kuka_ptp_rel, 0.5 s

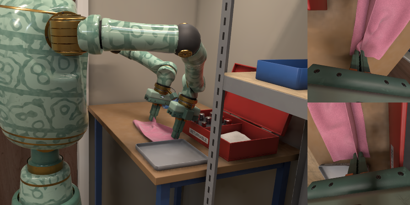R joints 98 23 -127 83 -84 70 -62, 454 -141 23, -25 8 -97, 97 1 -25, 2. L joints 85 14 -105 75 -116 98 -59, 455 79 23, -24 9 -97, -97 0 24, 2. Torso joints 370. Base. Camera -117 -1179 449, 40 88 -25, 91 -40 5

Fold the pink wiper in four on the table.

R: PTP_REL {A1 -0.03, A2 -1.14, A3 0.55, A4 -3.79, A5 1.10, A6 2.24, A7 -3.39}
R: GRIP(32.0)
L: PTP_REL {A1 0.79, A2 -1.54, A3 -0.11, A4 -4.54, A5 1.44, A6 1.17, A7 -3.85}
L: GRIP(32.6)
